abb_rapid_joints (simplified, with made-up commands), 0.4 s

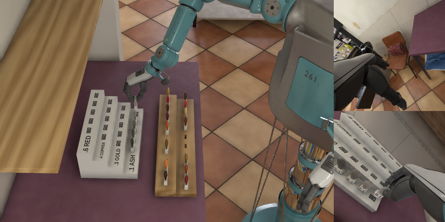R joints 24 88 -68 96 17 -37 107, 343 -607 114, 5 -6 -100, 71 -70 8, 5, tips 15 38 124, 24 58 125, 6 59 125. L joints 27 33 -36 140 19 -109 51, 373 169 269, 0 0 -100, -100 0 0, 96, tips 15 12 123, 21 -106 124, 4 -106 125. Torso joints 480. Base. Camera 1169 433 1247, -51 -54 -67, -72 69 0
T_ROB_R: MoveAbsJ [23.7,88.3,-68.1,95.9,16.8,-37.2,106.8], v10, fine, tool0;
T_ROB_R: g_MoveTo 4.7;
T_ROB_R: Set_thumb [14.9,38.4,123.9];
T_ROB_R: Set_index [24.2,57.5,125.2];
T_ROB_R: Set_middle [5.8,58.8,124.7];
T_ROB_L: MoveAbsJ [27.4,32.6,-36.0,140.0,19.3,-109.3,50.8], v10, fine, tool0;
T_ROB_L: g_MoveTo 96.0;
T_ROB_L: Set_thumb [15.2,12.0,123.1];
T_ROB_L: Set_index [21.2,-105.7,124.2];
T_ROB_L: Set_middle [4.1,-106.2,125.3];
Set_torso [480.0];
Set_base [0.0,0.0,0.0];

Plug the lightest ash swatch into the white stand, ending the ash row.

T_ROB_R: MoveAbsJ [23.8,86.7,-67.9,96.0,16.3,-41.3,108.8], v20, fine, tool0;
T_ROB_R: g_MoveTo 0.0;
T_ROB_R: Set_thumb [17.2,56.7,116.7];
T_ROB_R: Set_index [22.1,47.9,121.4];
T_ROB_R: Set_middle [5.5,50.6,121.1];
Set_base [-0.1,0.0,0.0];
